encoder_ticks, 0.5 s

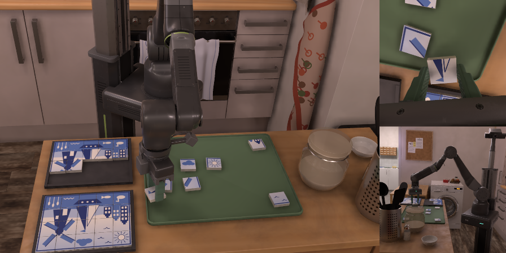R joints 58 48 73 -1 60 72, 305 -523 49, -1 -1 -100, 77 -64 0, 41. Torso joints 490. Base. Camera 659 -1194 825, -30 74 -60, 91 41 6
2710,2589,2873,2042,2727,2866,41,490,0,0,2048

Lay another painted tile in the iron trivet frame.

2842,2510,3020,2018,2657,2213,37,490,0,0,2048
